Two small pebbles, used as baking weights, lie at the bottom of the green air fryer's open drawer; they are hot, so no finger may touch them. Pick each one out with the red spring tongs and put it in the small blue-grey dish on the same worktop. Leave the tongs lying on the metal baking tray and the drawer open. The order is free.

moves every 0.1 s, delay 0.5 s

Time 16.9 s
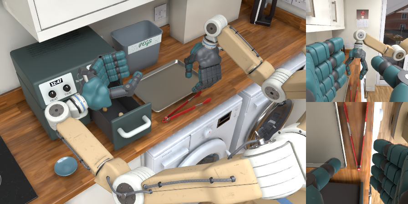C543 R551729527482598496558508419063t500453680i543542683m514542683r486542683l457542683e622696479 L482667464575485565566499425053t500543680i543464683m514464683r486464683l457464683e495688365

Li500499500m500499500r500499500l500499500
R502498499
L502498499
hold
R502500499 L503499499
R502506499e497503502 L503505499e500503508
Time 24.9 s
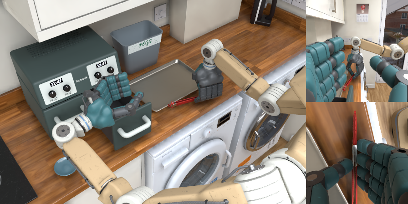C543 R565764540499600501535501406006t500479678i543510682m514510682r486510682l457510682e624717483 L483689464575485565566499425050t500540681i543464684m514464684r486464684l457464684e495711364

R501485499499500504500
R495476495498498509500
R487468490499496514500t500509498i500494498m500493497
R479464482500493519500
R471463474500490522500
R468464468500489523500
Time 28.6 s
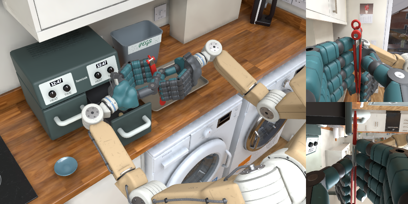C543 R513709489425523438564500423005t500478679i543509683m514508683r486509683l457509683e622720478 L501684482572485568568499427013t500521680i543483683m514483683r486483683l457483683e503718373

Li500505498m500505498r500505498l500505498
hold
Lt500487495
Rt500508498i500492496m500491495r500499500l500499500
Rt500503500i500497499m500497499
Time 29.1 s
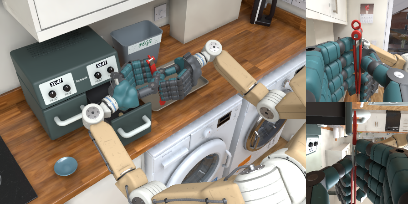C543 R513708489425523438563500423005t500477679i543508682m514508682r486508682l457508682e622720478 L501684482572485568569498427008t500520680i543485683m514485683r486485683l457485683e503718373

Rt500499500i500501500m500501500r500501500l500501500
Rt500499500i500501500m500501500r500501500l500501500
Rt500499500i500502500m500502500r500502500l500502500
Rt500498500i500503500m500503500r500503500l500503500
Rt500494500i500508500m500508500r500508500l500508500
Rt500486500i500518501m500518501r500518501l500518501
Rt500479500i500517501m500517501r500517501l500517501
Rt500485500i500515500m500515500r500515500l500515500
Rt500493500i500512500m500512500r500512500l500512500
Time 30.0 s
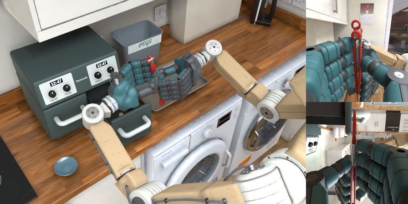C543 R513708489425523438564500423009t500475680i543509682m514509682r486509682l457509682e622720478 L501684482572485568569498427009t500519680i543485683m514485683r486485683l457485683e503718373

Rt500499500
Rt500503500
R502498500
R503498500
R506497503
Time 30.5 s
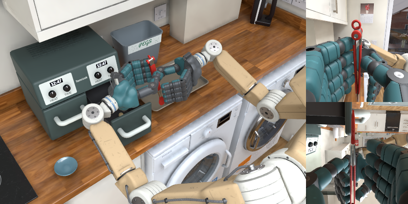C543 R513708489425523438564501423044t500459680i543528683m514528683r486528683l457528683e622720478 L501684482572485568569498427009t500519680i543485683m514485683r486485683l457485683e503718373

R511495506
R520492512499500500500 L501497501499500501500
R529490516498501499500 L498494505499499503500
R539486516494503495500 L492486513497498507500
R546483512489504492500 L484480520494497512500
R551482502485504488500 L475476526491495515500
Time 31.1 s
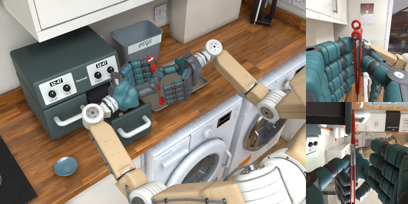C543 R514708489425523438564501423051t500460680i543536683m514536683r486536683l457536683e623720478 L501684482572485568569499427009t500519680i543485683m514485683r486485683l457485683e503718373

R553483492482505485500 L468480530488493517500
R548484486482504486500 L465489527485492515500
R539488485485502488500 L468499521483491511500
R525492488490501491500 L476505513486492507500
R513495492494500495500 L484506507491495505500
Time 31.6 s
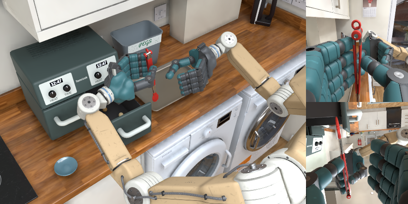C543 R531702497424524439560489421051t500460680i543536683m514536683r486536683l457536683e637720485 L496680488571496570570502429009t500519680i543485683m514485683r486485683l457485683e499710379

R505497495 L492505502495497502500
R501498497499499500500
hold
L502498497500499501500
hold
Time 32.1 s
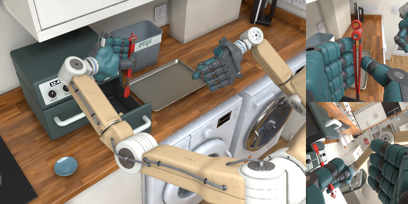C543 R552696493425525439547456424051t500460680i543536683m514536683r486536683l457536683e658722488 L480676500560528575578502437009t500519680i543485683m514485683r486485683l457485683e493684393

R501499499 L502498498
Lt500489496
Lt500492497i500504499m500503499r500503499l500504499
R501498499 Lt500494498i500503499l500503499
Lt500495499i500502500m500502500r500502500l500502500
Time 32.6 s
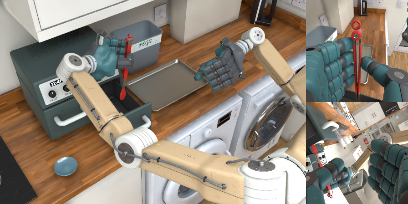C543 R554696491426525438546451426051t500460680i543536683m514536683r486536683l457536683e659722488 L476679502557535575580500440009t500519680i543485683m514485683r486485683l457485683e493683394

Lt500496499
Lt500497499i500502499m500502499r500501499l500502499
Lm500502499r500502499
Li500502499l500502499
Lt500496499
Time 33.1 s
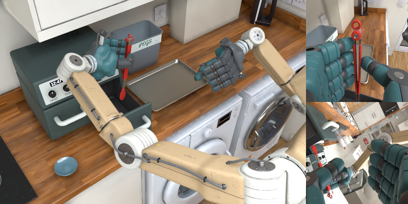C543 R554696491426525437546451426051t500460680i543536683m514536683r486536683l457536683e658722488 L477679502556535575580500440009t500520680i543485683m514485683r486485683l457485683e493683394

L501498497
Lm500502499r500502499
hold
L501497498
hold
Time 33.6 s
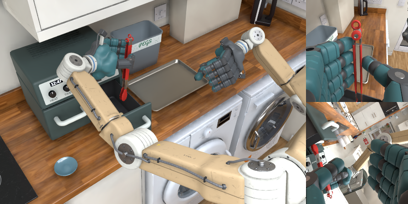C543 R554696491426525437546451426051t500460680i543536683m514536683r486536683l457536683e658722488 L477679502556535575580500440013t500522681i543483684m514483684r486483684l457483684e493683394

hold
L499506498502499500500t500498500i500501500m500501500r500501500l500501500
L496515499504497499500t500499500i500501500m500501500r500501500l500501500
L492530500507493498500t500501500i500499500m500499500r500499500l500499500
L489539501510491499500t500501499i500498499m500498499r500498499l500498499
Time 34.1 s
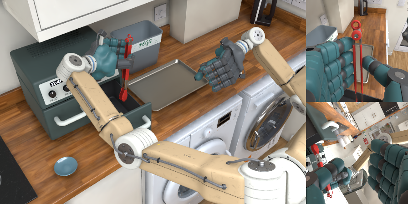C543 R554696491426525437546452426051t500460680i543536683m514536683r486536683l457536683e658722488 L476678502556535575580500440014t500523681i543483684m514483684r486483684l457483684e493683394

L487546501510490499500t500501499i500498499m500498499r500498499l500498499
L489543502510491498500i500499499m500499499r500499499l500499499
L493533501508493498500
L496521500505495499500t500497499
L499507499502497500500t500496499
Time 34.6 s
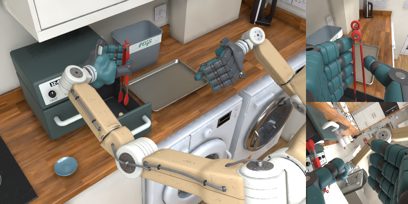C543 R554696491426525437546451426051t500460680i543536683m514536683r486536683l457536683e658722488 L473688503551528581584503446020t500527682i543481685m514481685r486481685l457481685e494689391

Lt500495499
L502497499t500495498i500502500m500502500r500502500l500502500
Lt500494498
hold
Li500503499m500503499r500503499l500503499
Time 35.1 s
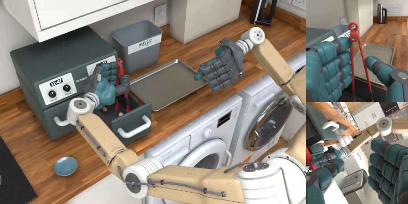C543 R554696491426525437546451426051t500460680i543536683m514536683r486536683l457536683e658722488 L467707504541515590590508458026t500530682i543478684m514478684r486478684l457478684e498705384

Lt500494498
L502496498
hold
hold
Li500503499m500503499r500503499l500503499
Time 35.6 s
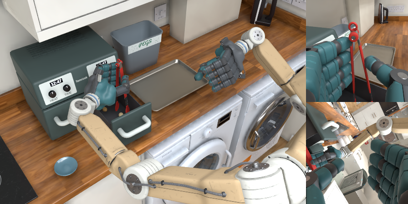C543 R554696491426525437546451426051t500460680i543536683m514536683r486536683l457536683e658722488 L467707504540515590590509458025t500528681i543478684m514478684r486478684l457478684e499706384

Lt500494499
L501498498
L500499499
L498502499
L498504499
L499506498
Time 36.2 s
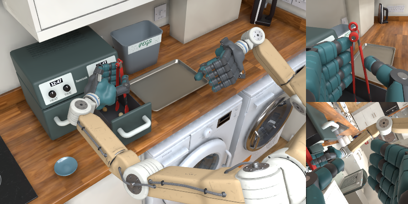C543 R554696491426525437546451426051t500460680i543536683m514536683r486536683l457536683e658722488 L468706504540515590590509458023t500527681i543479684m514479684r486479684l457479684e499706384

L501507498
L502507498
L502504498
L502501498t500495499
hold
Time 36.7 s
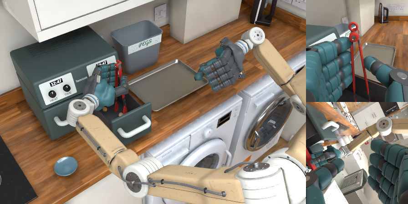C543 R554696491426525438546451426051t500460680i543536683m514536683r486536683l457536683e658722488 L466708505540515590590509458022t500527681i543479684m514479684r486479684l457479684e499704385

hold
Lt500493498i500503499m500503499r500503499l500503499
Lt500488496i500505498m500505498r500505498l500505498
Lt500482493i500508497m500508497r500508497l500508497
Lt500481492i500508497m500508497r500508497l500508497
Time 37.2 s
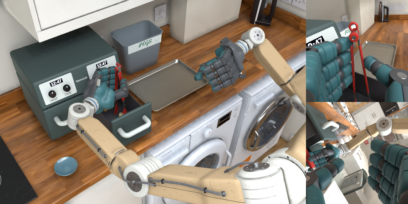C543 R554696491426525437546452426051t500460680i543536683m514536683r486536683l457536683e658722488 L466712505540515590590509458022t500527681i543479684m514479684r486479684l457479684e499705385

Li500508498m500508498r500508498l500508498
Lt500485495
hold
hold
L501497498
L501494498
